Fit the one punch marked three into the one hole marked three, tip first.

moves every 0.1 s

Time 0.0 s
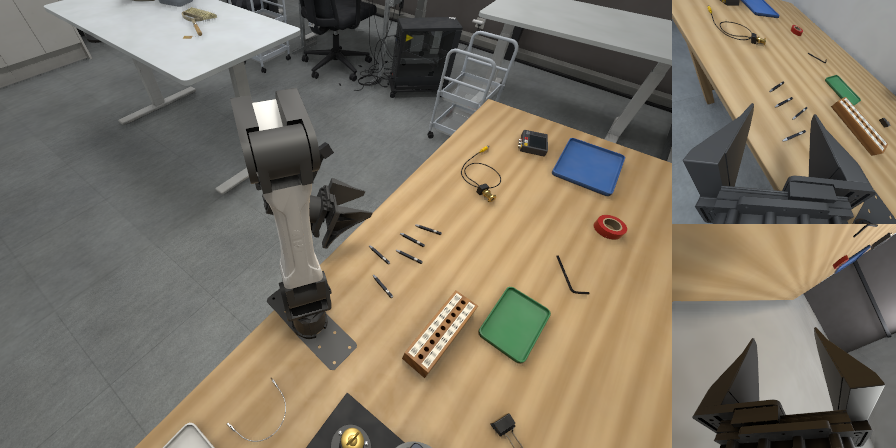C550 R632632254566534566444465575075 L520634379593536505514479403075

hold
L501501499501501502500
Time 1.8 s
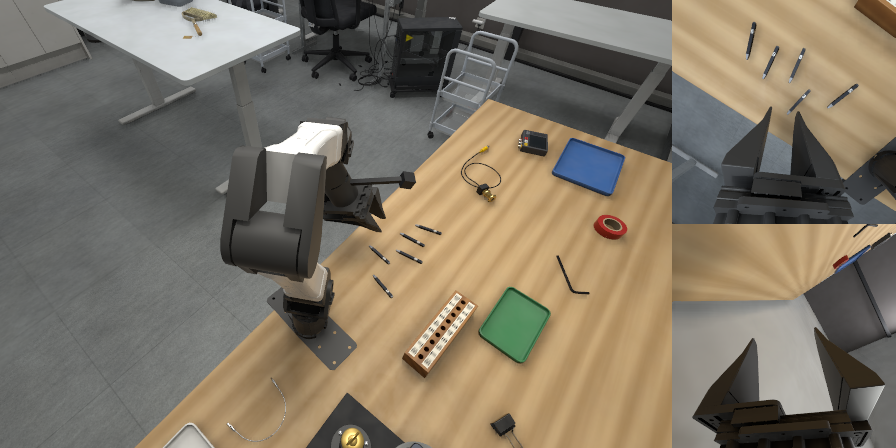C550 R632632254566534566443465575075 L527640366537593503465517408031

L505502493510509516497
L504502493510508515500
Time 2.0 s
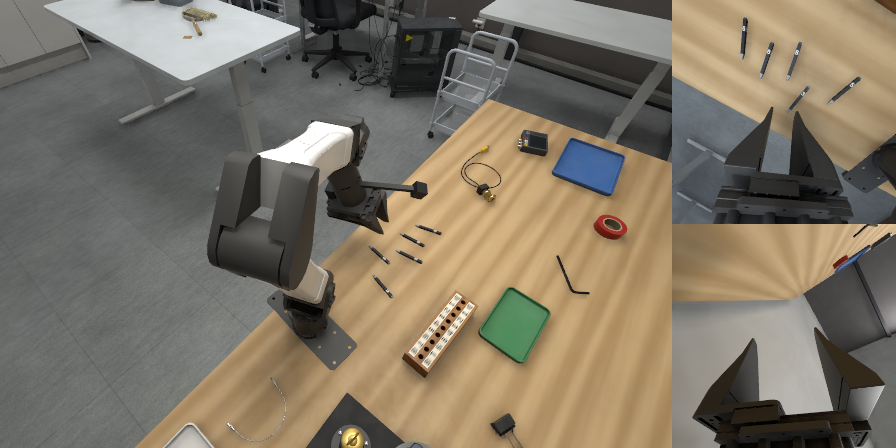C550 R632632254566534566444465575075 L527640364527596506457518412028

L504502493510509515500
L504503494510509516500
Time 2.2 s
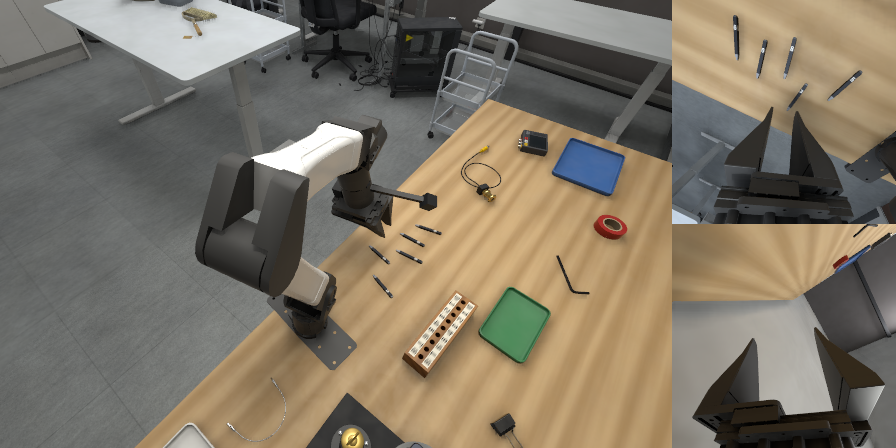C550 R632632254566534566444465575075 L528641363517598511449519416028

L505503494510509516500
L504503494509508516500
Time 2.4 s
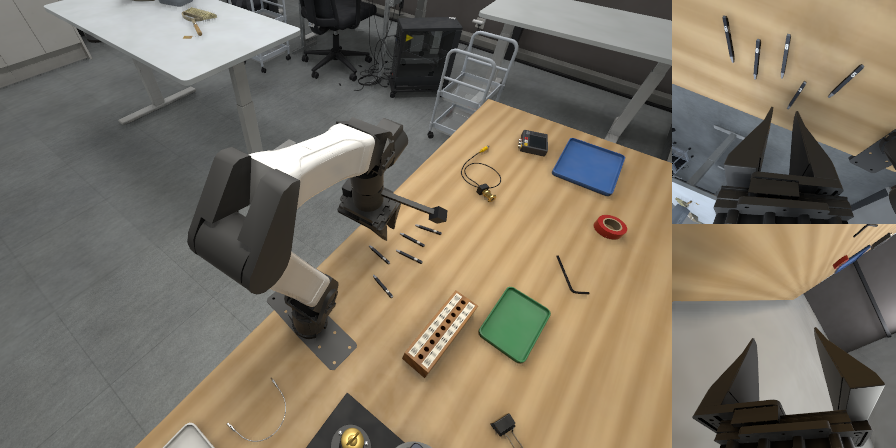C550 R632632254566534566443465575075 L529642362510598516444518419028

L504503495509508516500
L504504496509509516500
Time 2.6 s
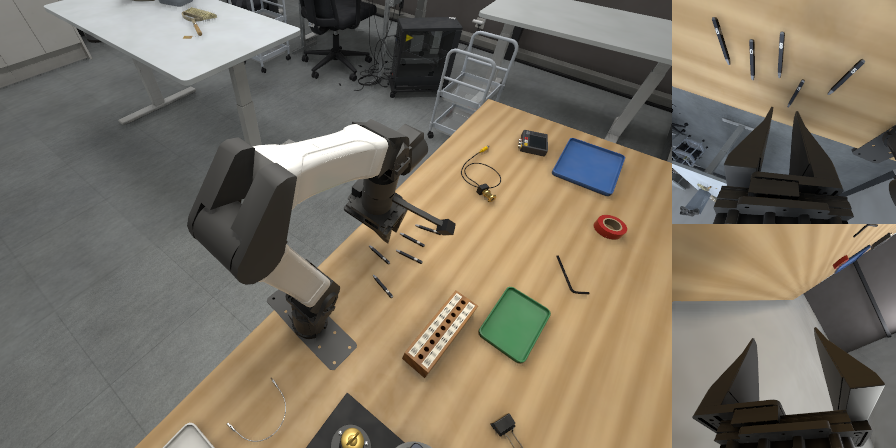C550 R632632254566534566444465575075 L530643360497597523435516425028

L504504496509509516500
L503504496509509516500
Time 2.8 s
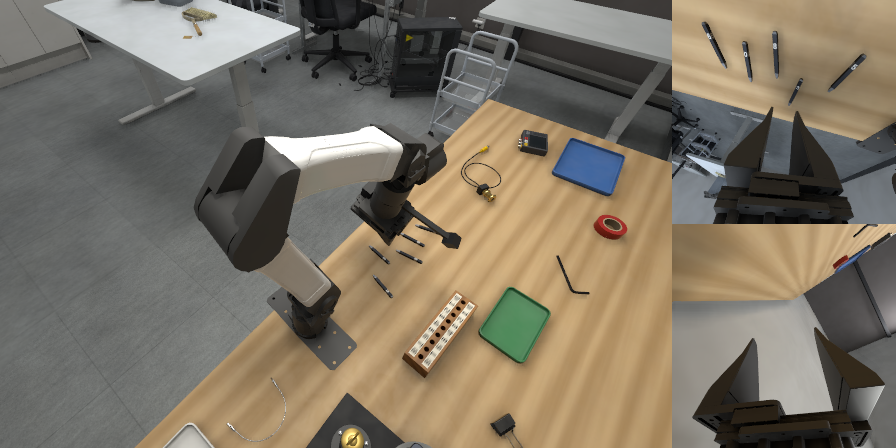C550 R632632254566534566443465575075 L530643360491596527431513429028

L503504496510509516500
L502505497510509516500
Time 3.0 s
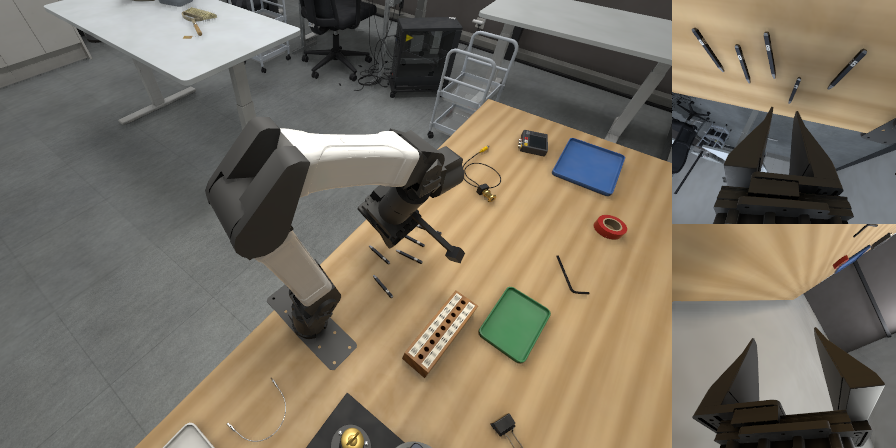C550 R632632254566534566443465575075 L530645359480591536423509436028

L502506497509509516500
L502505498508508514500
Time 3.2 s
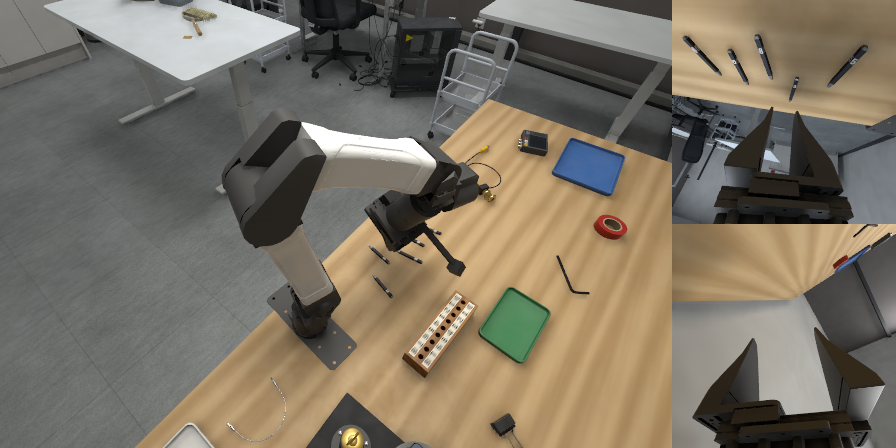C550 R632632254566534566443465575075 L531646358473586543419504442028

L502504499507506511500
L502502500504504506500
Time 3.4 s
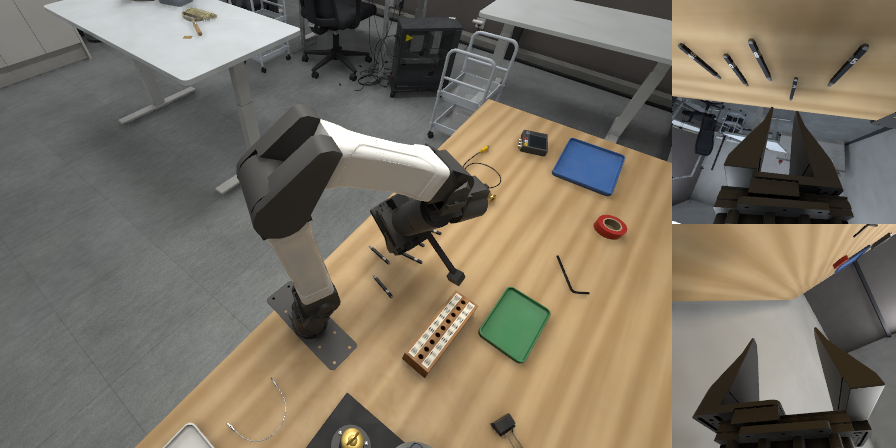C550 R632632254566534566444465575075 L531647358469582548416500445028

L502501500502502503500
hold
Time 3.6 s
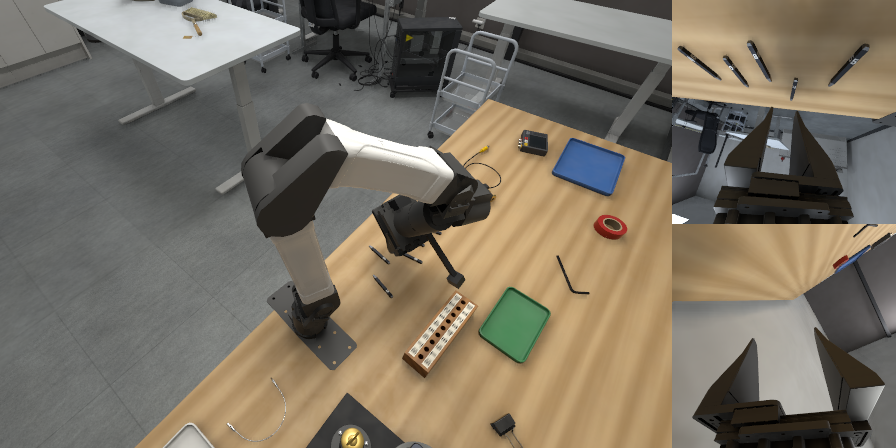C550 R632632254566534566444465575075 L531647358468582548416500446028

hold
L500501501500500500496
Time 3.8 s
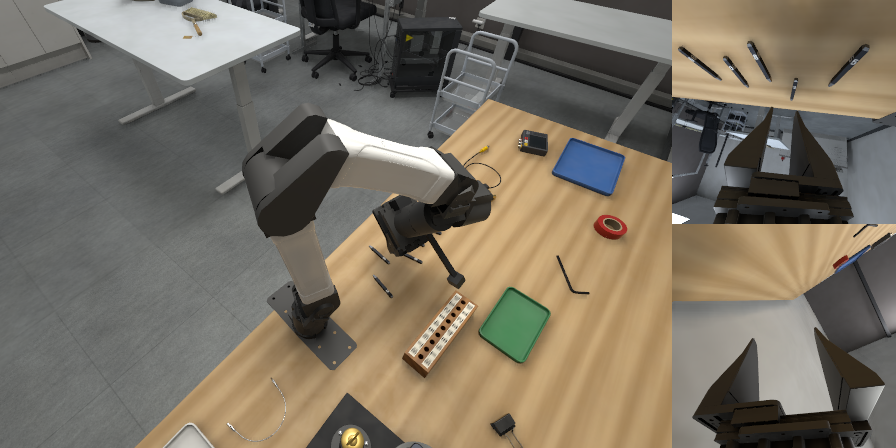C550 R632632254566534566444465575075 L531647358468582548416500446028

L496509502499500501500
L492519502499501502500
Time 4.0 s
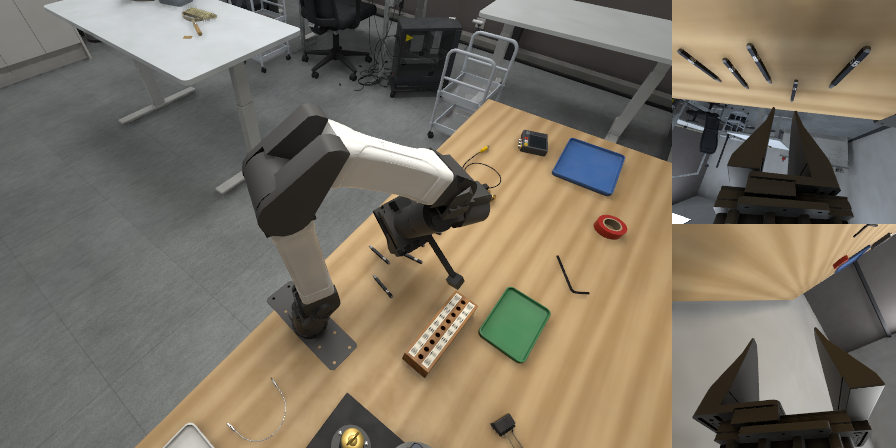C550 R632632254566534566443465575075 L531648358469582548416500446024

L490527503498502503500
L491528503497502503500
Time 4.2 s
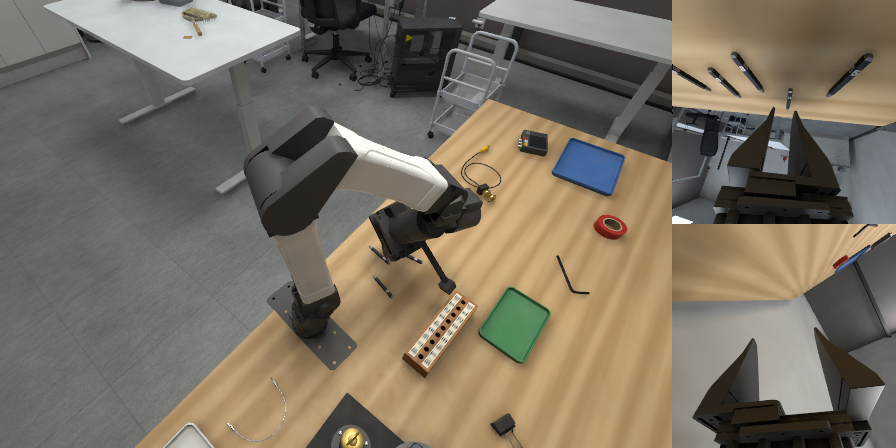C550 R632632254566534566443465575075 L529654359467582548415497447024

L495523502498501503500
L497517500
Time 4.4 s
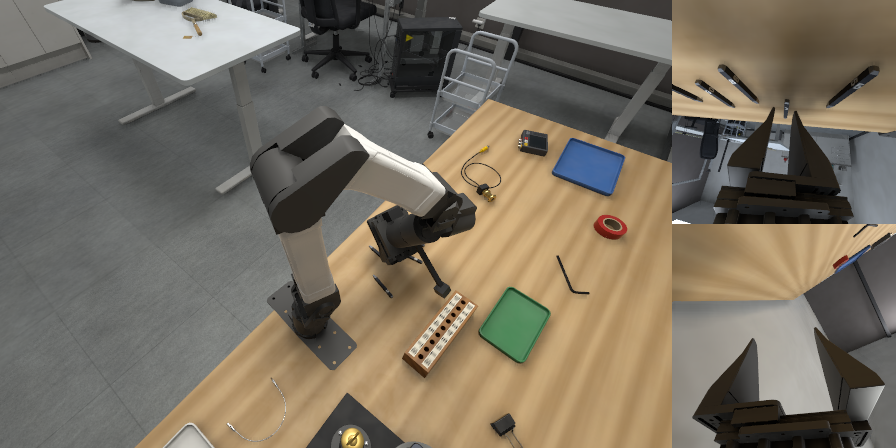C550 R632632254566534566443465575075 L528658359466582547415495448024

L498511500
L498507500
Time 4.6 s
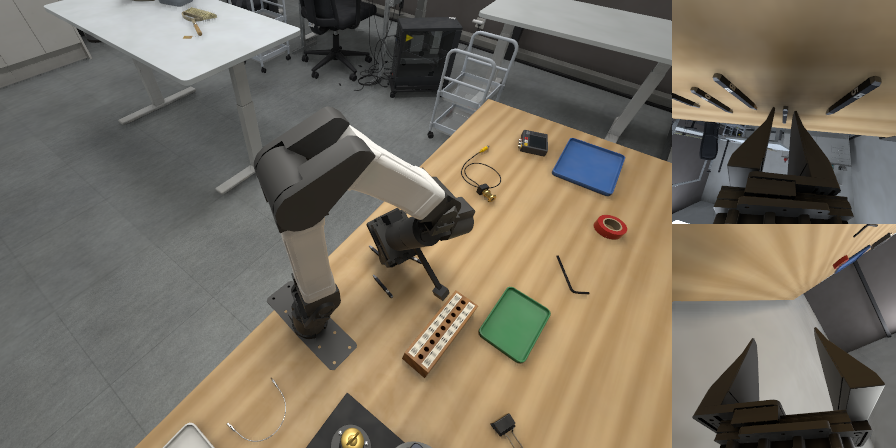C550 R632632254566534566443465575075 L528660359466582547415495448024

hold
L498504500500500500476
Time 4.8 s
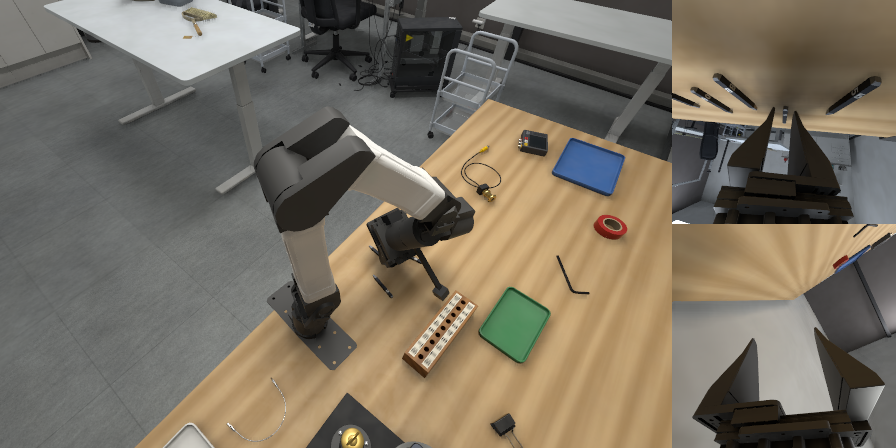C550 R632632254566534566444465575075 L528660359466582547415495448024

hold
hold
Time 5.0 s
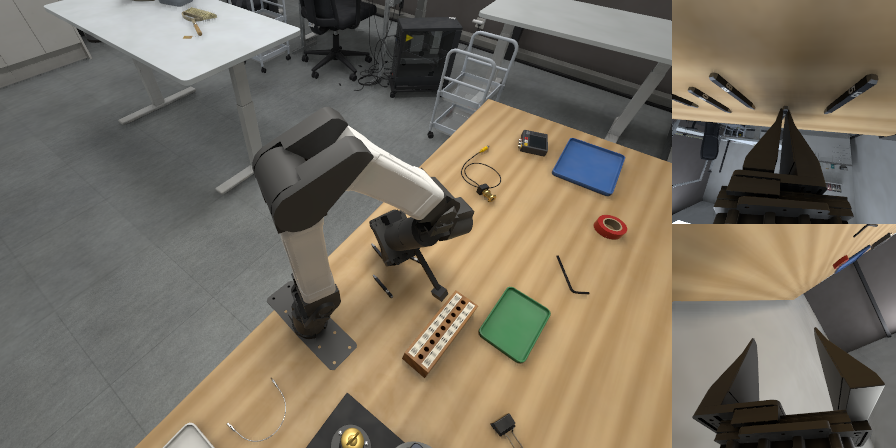C550 R632632254566534566443465575075 L527660359466582547415495448005

L501504500500500500500
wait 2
L501493500498499498500
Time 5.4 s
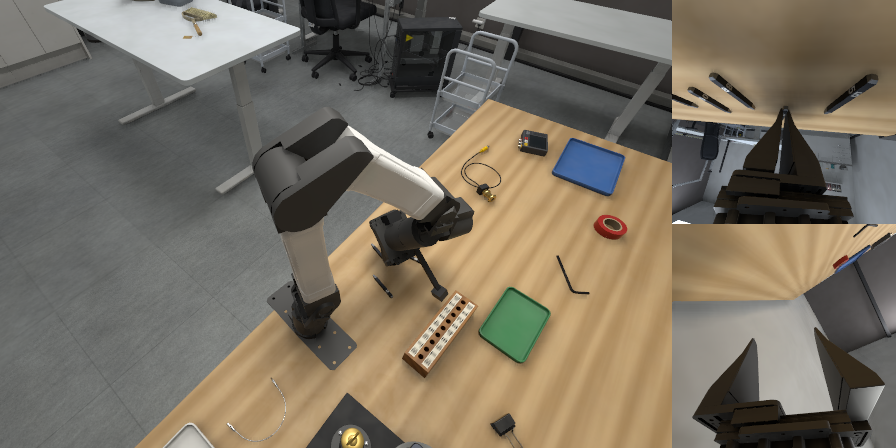C550 R632632254566534566444465575075 L527660359466582547415494448005

L503482499495499496500
L507471495491498491500
